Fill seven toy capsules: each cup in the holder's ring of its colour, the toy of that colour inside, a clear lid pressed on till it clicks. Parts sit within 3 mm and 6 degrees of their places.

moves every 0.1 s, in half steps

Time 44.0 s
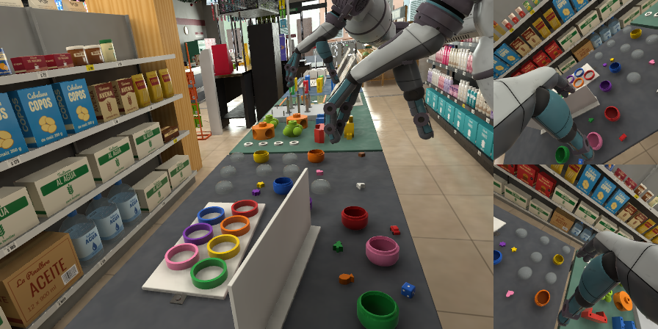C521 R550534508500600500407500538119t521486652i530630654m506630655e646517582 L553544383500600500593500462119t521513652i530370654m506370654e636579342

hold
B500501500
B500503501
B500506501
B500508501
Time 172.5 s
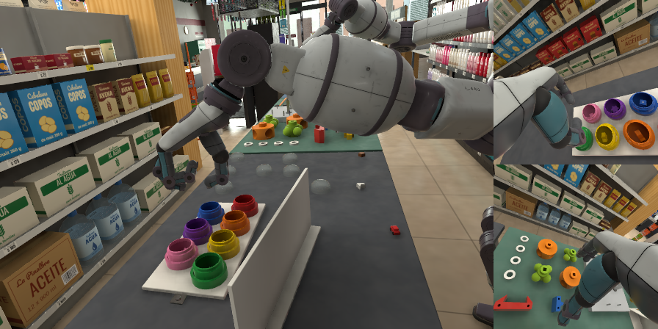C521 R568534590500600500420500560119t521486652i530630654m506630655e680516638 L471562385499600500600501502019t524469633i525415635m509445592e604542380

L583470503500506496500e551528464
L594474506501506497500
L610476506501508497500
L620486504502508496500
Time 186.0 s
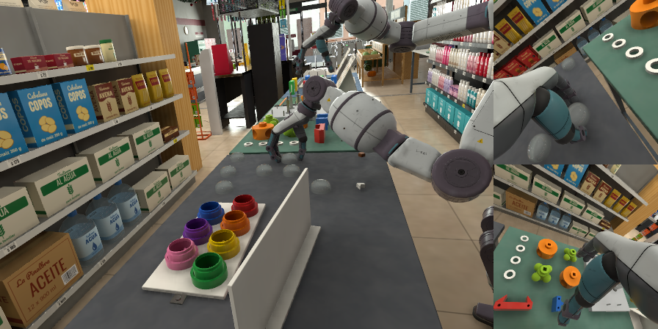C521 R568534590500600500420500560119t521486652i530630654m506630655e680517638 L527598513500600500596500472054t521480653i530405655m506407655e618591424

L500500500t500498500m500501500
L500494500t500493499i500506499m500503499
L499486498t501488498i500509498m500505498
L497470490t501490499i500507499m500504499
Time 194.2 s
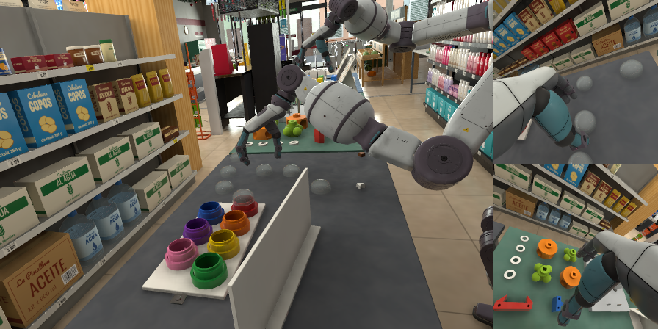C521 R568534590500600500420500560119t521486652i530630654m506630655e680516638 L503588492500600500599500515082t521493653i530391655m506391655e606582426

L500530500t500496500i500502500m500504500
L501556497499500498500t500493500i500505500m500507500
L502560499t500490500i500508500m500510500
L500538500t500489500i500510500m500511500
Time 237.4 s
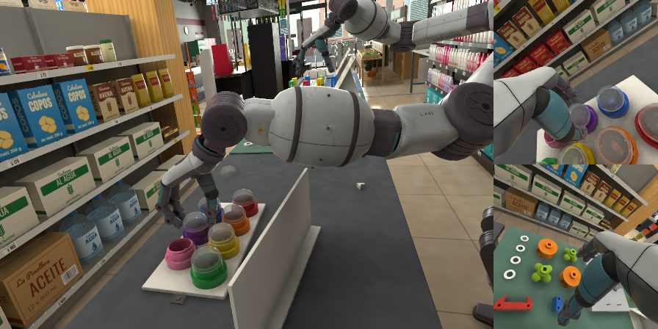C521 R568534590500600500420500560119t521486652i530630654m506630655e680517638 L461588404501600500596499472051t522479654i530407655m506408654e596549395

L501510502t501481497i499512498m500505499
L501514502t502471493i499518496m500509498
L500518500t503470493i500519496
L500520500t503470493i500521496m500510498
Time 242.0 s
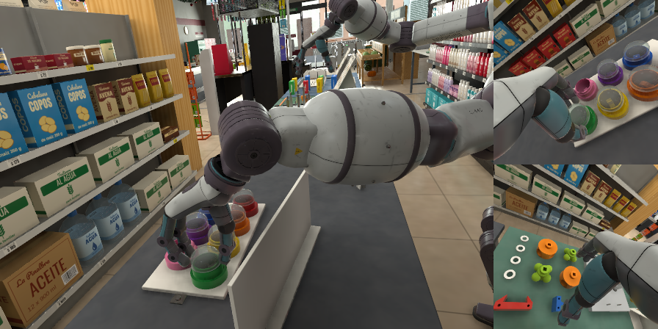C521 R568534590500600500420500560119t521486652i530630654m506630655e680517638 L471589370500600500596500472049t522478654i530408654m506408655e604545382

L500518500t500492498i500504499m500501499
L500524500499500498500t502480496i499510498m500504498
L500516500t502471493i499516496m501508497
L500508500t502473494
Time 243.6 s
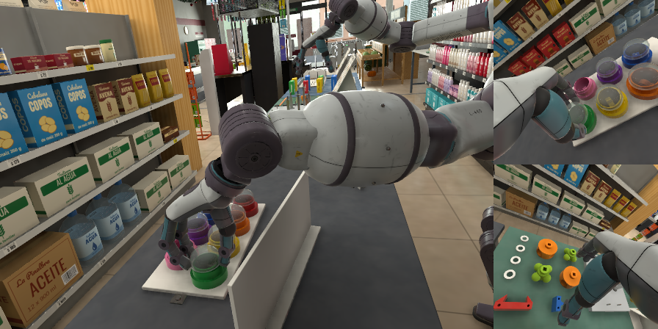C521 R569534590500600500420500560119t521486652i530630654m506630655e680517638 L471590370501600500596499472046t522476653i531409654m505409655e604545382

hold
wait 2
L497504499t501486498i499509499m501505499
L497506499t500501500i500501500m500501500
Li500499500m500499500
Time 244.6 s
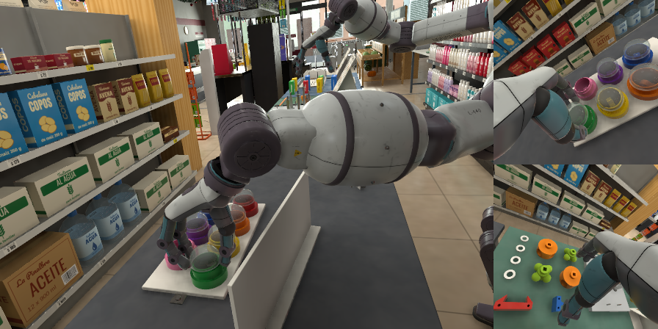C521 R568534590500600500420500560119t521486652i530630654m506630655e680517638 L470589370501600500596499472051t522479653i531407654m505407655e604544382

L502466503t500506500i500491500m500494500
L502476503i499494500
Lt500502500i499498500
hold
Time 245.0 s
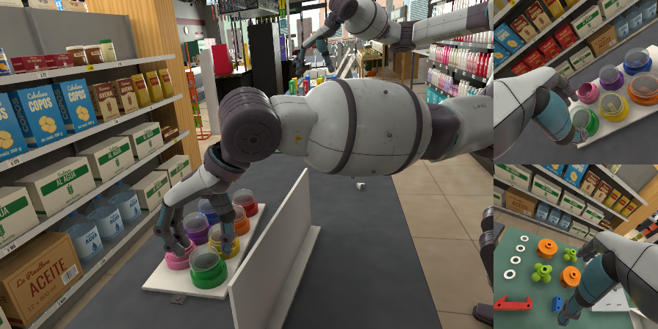C521 R569534590500600500420500560119t521486652i530630654m506630655e680517638 L471584371500600500596500472063t522484653i530400654m505401655e604544381

Li500501500
hold
L502504499
L503512498499502498500
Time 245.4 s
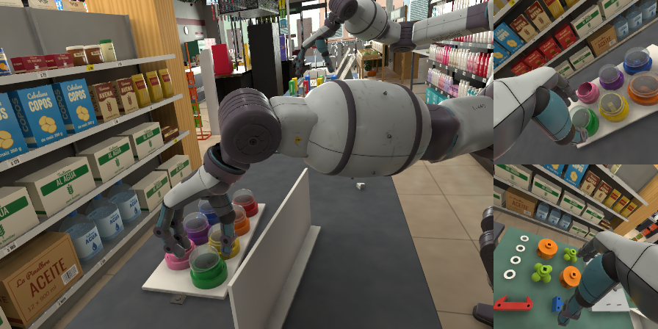C521 R568534590500600500420500560119t521486652i530630654m506630655e680517638 L471585371500600500596500472063t522484653i530400654m505401655e604544381

L503520498
L502520499
L503514501
L504508500
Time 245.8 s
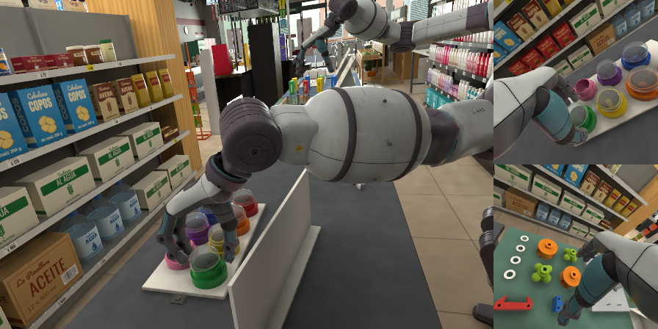C521 R568534590500600500420500560119t521486652i530630654m506630655e680517638 L471588371501600500596499472063t522484653i530400654m505401655e605545381

L506502499
L506500499
hold
L502502499
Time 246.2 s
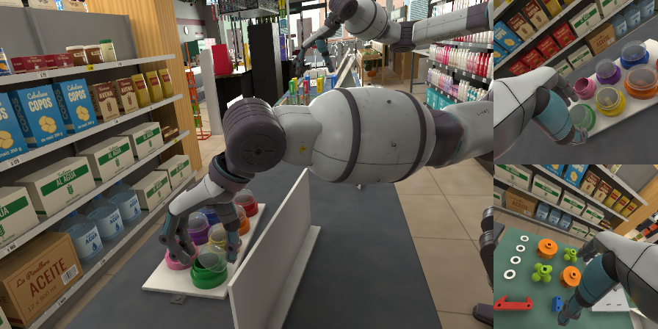C521 R568534590500600500420500560119t521486652i530630654m506630655e680517638 L472588370501600500596499472063t522484653i530400654m505401655e606545381

L500498500
L494490501
L492480502
L494474501
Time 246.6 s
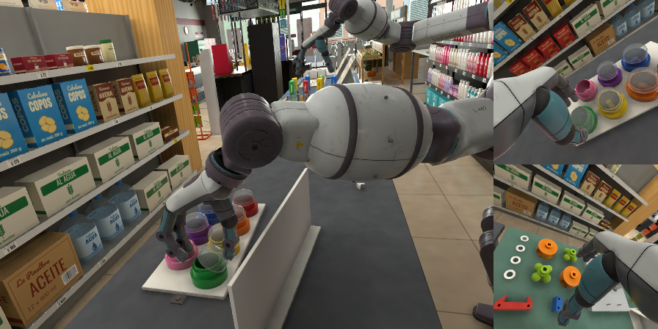C521 R568534590500600500420500560119t521486652i530630654m506630655e680517638 L471586371501600500596499472063t522484653i530400654m505401655e605544381

L497480502
L498488501
hold
L499500498
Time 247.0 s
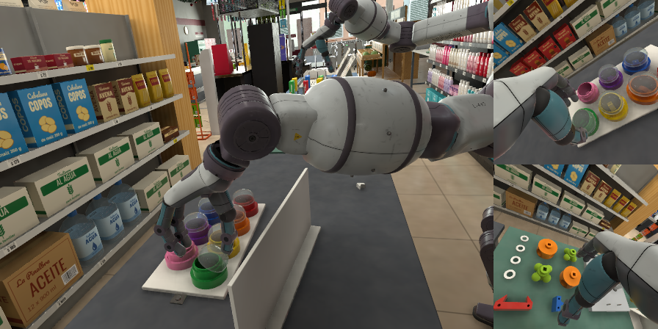C521 R568534590500600500420500560119t521486652i530630654m506630655e680517638 L471583371501600500596499472063t522484653i530400654m505401655e604543381

hold
Lt500498500i500502500m501502500
L506502503500500507500t500497500m501501500
L515506503499500514500t500493500i500504500m500503499
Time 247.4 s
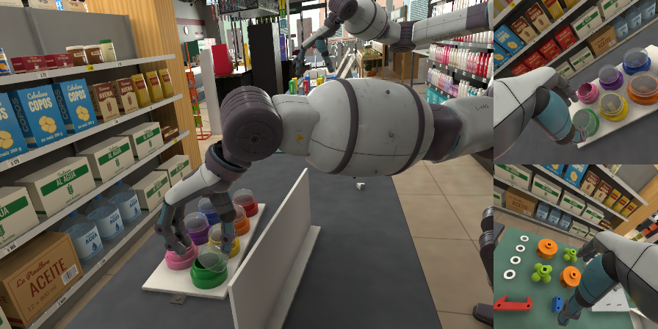C521 R568534590500600500420500560119t521486652i530630654m506630655e680517638 L472584371498600499596502472059t522482653i530402654m506402655e605544380

L523512500498500517500t500499500i500501500m500501500
L522514499498500520500
L516518500498500517500
L512520500499500514500
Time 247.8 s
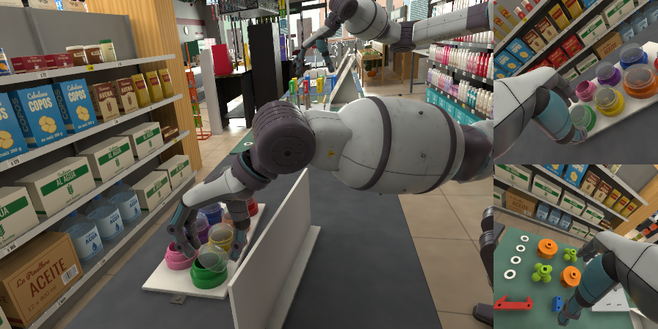C521 R569534590500600500420500560119t521486652i530630654m506630655e680517638 L475587371485599498595514471057t522481653i530403654m506403655e616554377

L504512500499500510500
L503510501
L500504500
hold
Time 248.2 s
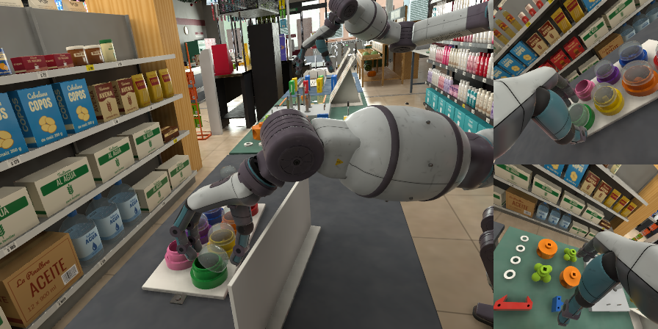C521 R568534590500600500420500560119t521486652i530630654m506630655e680517638 L475588371482598498594517471058t522481653i530403654m506403655e619558377

hold
hold
L501500502501500502500t500499500i500501500m500502500
L499500503t500496500i500505500m500505500
hold
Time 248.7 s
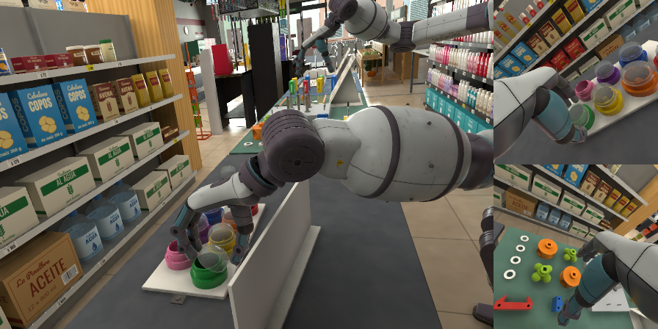C521 R568534590500600500420500560119t521486652i530630654m506630655e680517638 L475588371481598498594517471055t522480653i530404654m506405655e619558377

Lt500496500i500502500m500501500
L500496500t500489499i500506499m500503499
L500492500t500499500i500501500m500501500
L496486500501500495500t500499500i500502500m500502500
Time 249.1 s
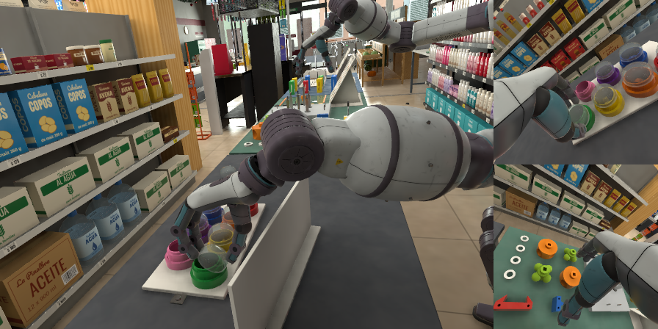C521 R568534590500600500420500560119t521486652i530630654m506630655e680517638 L475587371481598498594517471046t522474653i530408654m506408654e619558377

L488484500502500487500t500497500i500503500m500502500
L479484500503500477500
L474488499503500473500m500503500e434414506
L477492497502500476500t500497500e442422511
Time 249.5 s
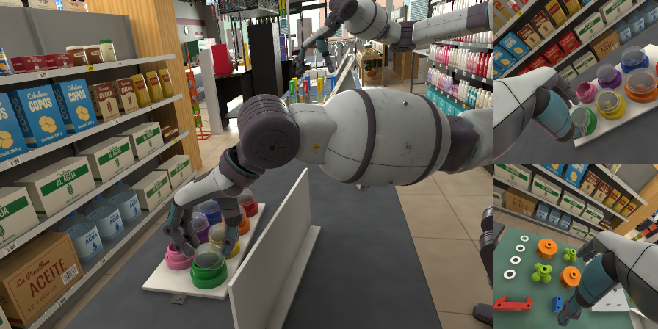C521 R568534590500600500420500560119t521486652i530630654m506630655e680516638 L472585371495600500596505471043t522473653i530411654m506410654e609547378

L485494495502500483500t500503500i500498500m500498500
Lt500504500i500497500
Lt500504500
Lt500502500
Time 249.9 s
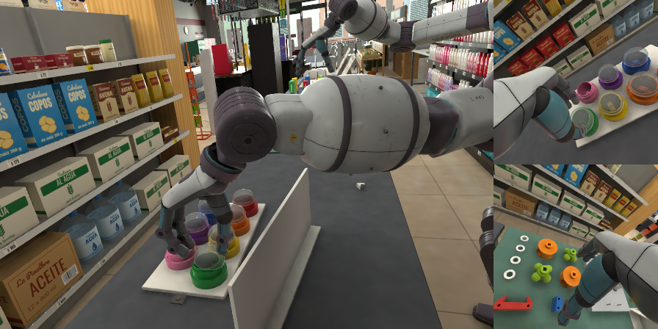C521 R568534590500600500420500560119t521486652i530630654m506630655e680517638 L471584371502600501596498472048t521476653i530408654m506408654e603540380

hold
Lt500499500
L500498500500496500500t500503500i500496500m500496500
L500496500500490500500t500506500i500493500m500493500
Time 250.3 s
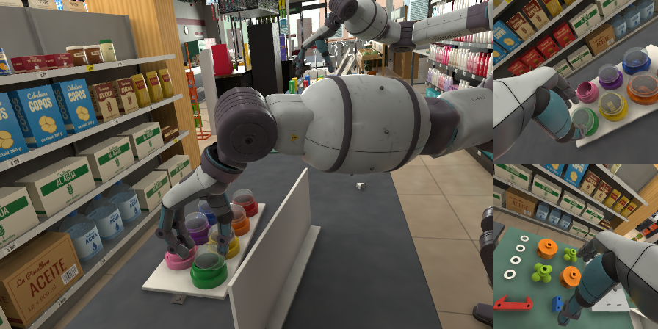C521 R568534590500600500420500560119t521486652i530630654m506630655e680516638 L471584371502600501596498472049t521477653i530407654m506407654e604540380

L500496500498480501500t500510500i500490500m500490500
L500498500498470501500t500509500i500491500m500491500
L501500502498462501500
L501504502501460502500t500503500
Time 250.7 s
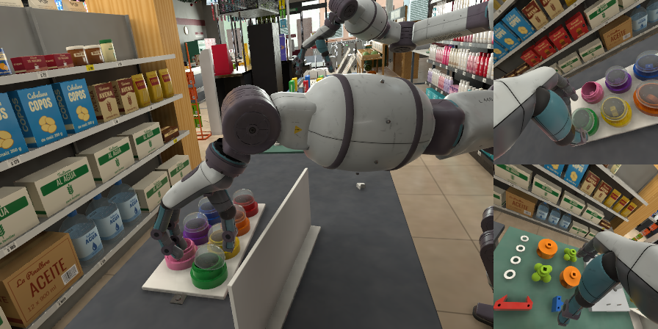C521 R568534590500600500420500560119t521486652i530630654m506630655e680517638 L471584371502600500600498491070t521487653i530397654m506396655e607542377

L499510503501460502500
L499516503498460501500
L499518503498462501500
L501526502498464501500
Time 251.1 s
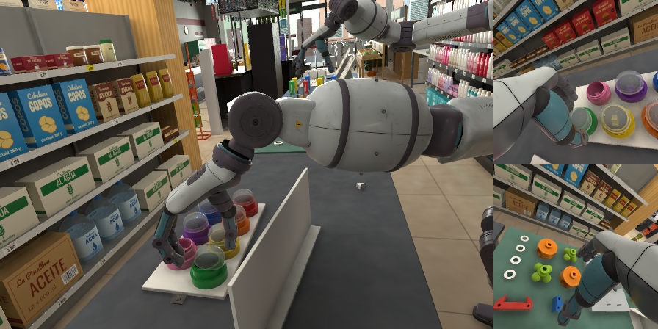C521 R568534590500600500420500560119t521486652i530630654m506630655e680516638 L471586371501600500598499519072t521488653i530396654m506396654e609545377

L500528500498472501500
L498526501498484501500
L500518500
hold
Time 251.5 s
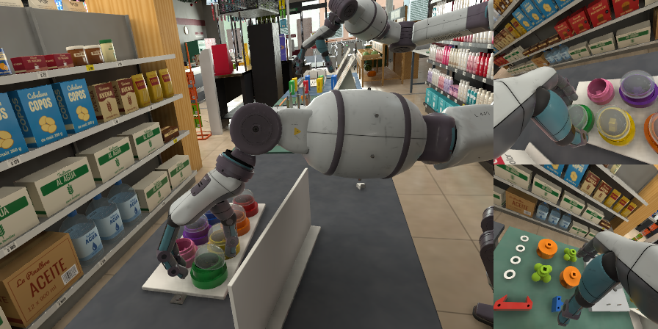C521 R568534590500600500420500560119t521486652i530630654m506630655e680516638 L471591371500600500595500533072t521488653i530396654m506396654e610548378

hold
hold
hold
L495498499
L491498496499502498500
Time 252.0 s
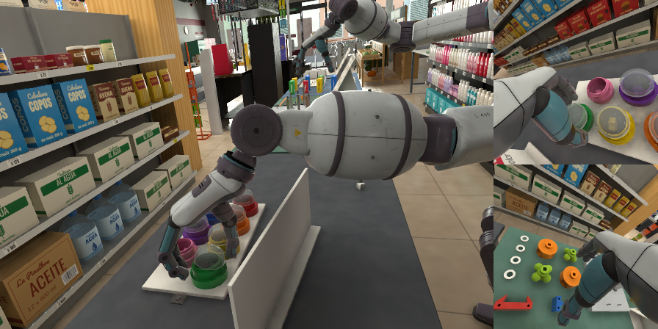C521 R568534590500600500420500560119t521486652i530630654m506630655e680516638 L471591371500600500595500532072t521488653i530396654m506396654e610548378

L491496496
L494496497
L495494499
L495494499
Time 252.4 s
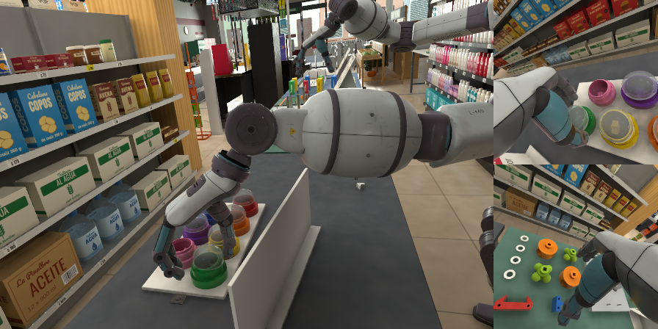C521 R568534590500600500420500560119t521486652i530630654m506630655e680516638 L469590370501600499595499532073t521489653i530396654m506396654e608547379

L495494499
L496496498
L496498498
hold
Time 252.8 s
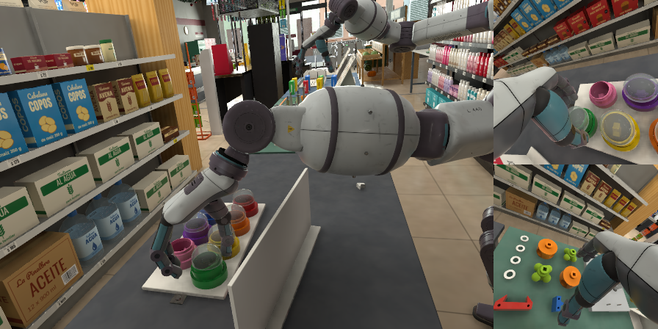C521 R568534590500600500420500560119t521486652i530630654m506630655e680516638 L468589370501600499595499532073t521490653i530396654m506396654e607546380

Lt500498500
hold
Lt500497500
Lt500499500i500504500m500504500
L503500501501498502500i500506500m500505500
L504500500m500505500
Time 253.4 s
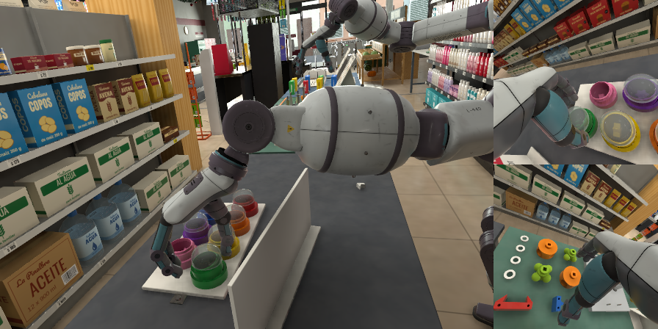C521 R568534590500600500420500560119t521486652i530630654m506630655e680516638 L468589370501600500595500532071t521490653i530399654m506398655e607546380

L505502501i500505500m500505500
L505500501i500505500m500505500
L506500503i500505500m500505500
L506500503i500504500m500505500
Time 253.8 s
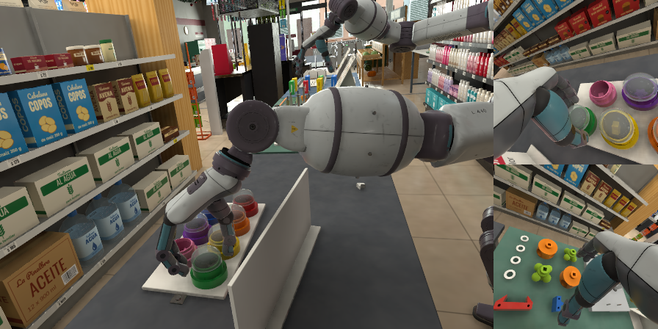C521 R568534590500600500420500560119t521486652i530630654m506630655e680517638 L470589370500600500595500532064t521489653i530405654m506405655e608547379

L506500503i500504500m500505500
Li500504500m500505500
L503500501i500504500m500505500
Li500504500m500505500
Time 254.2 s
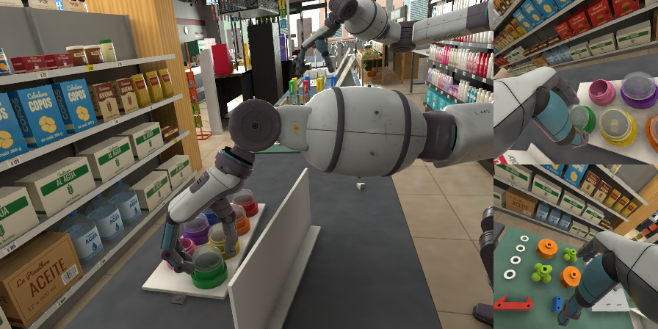C521 R568534590500600500420500560119t521486652i530630654m506630655e680516638 L470589371500600500595500532058t521489653i530410654m506410655e609547378

Li500504500m500501500
Lt500495500i500501500
Lt500491500i500502500m500501499
L503500501t500491500m500502499
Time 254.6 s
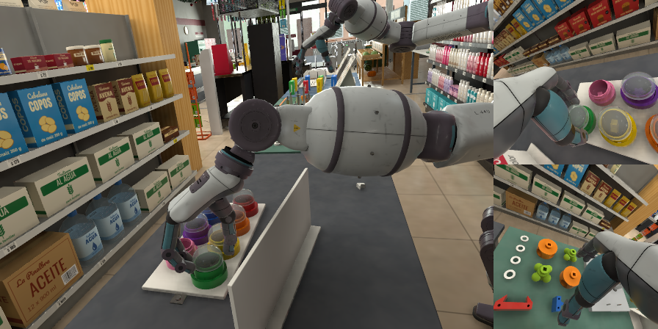C521 R568534590500600500420500560119t521486652i530630654m506630655e680516638 L470589371500600500595500532053t521485653i530411655m506411655e609547378

L502494499t500492499i500505499m500505499
L500488500t500493499i500507499m500506499
L500482500
L500482500
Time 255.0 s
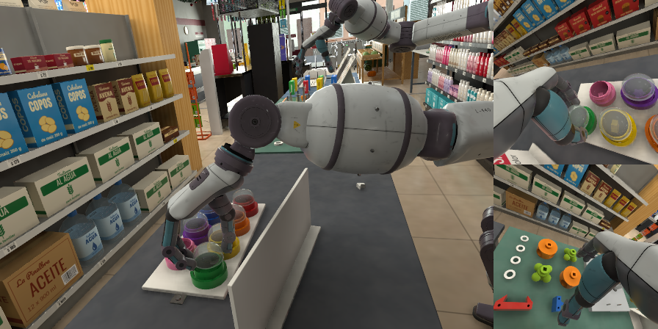C521 R568534590500600500420500560119t521486652i530630654m506630655e680516638 L471587371500600500595500532049t521483653i530413654m506414654e609547378

Li500504500m500503500
L500496500
hold
hold
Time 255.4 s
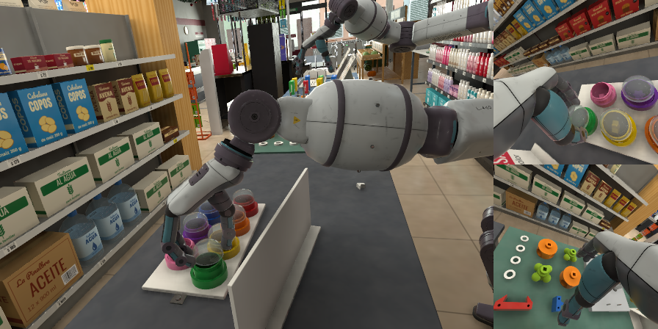C521 R568534590500600500420500560119t521486652i530630654m506630655e680516638 L471586371500600500595500532049t521483653i530413655m506413655e609546377

L494504497
L490506494500502500500
L491510496
L496510500
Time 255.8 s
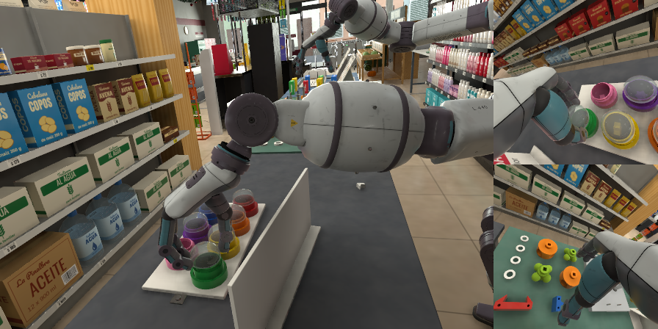C521 R568534590500600500420500560119t521486652i530630654m506630655e680516638 L469587370500600500595500531049t521483653i530413655m506413655e608546379

L500514500
L502512499
L502510499
L500514500
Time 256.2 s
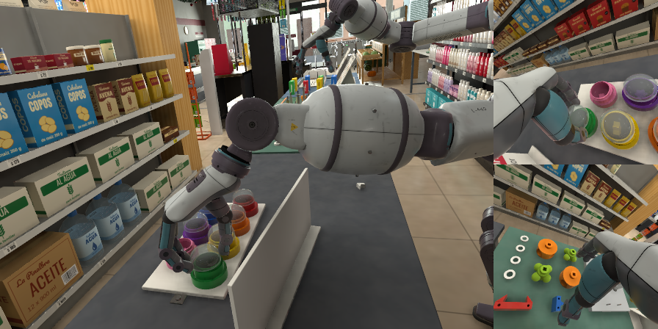C521 R569534590500600500420500560119t521486652i530630654m506630655e680516638 L469588370500600500595500532049t521482653i530413655m506413655e608546379

hold
hold
hold
hold
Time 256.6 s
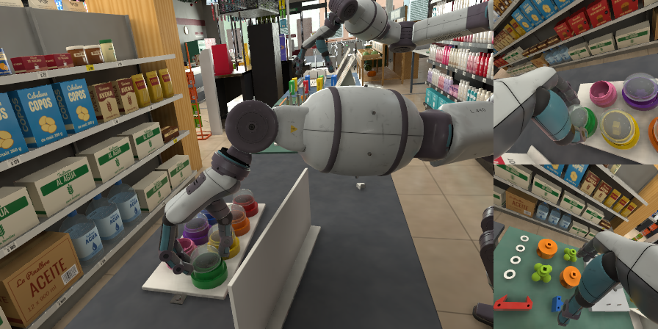C521 R568534590500600500420500560119t521486652i530630654m506630655e680517638 L469589370500600500595500532049t521482653i530413655m506413655e608547379

L500502500
L500498500
L501498502
L504498502
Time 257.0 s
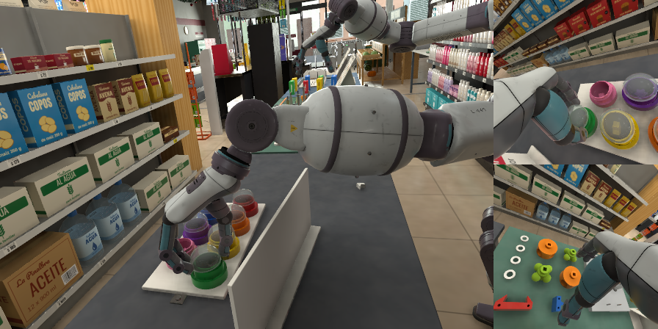C521 R568534590500600500420500560119t521486652i530630654m506630655e680517638 L469589370500600500595500532049t521482653i530413655m506413655e608546379

hold
hold
Lt501493500m500505498
hold
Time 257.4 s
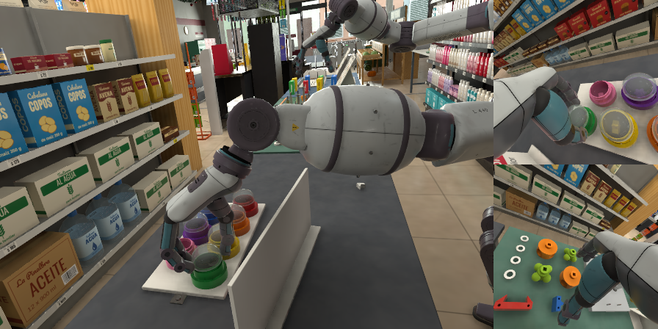C521 R568534590500600500420500560119t521486652i530630654m506630655e680516638 L470589370500600500595500532049t521483653i530413655m506413655e609547379

hold
L500502500
L500504500
L500506500
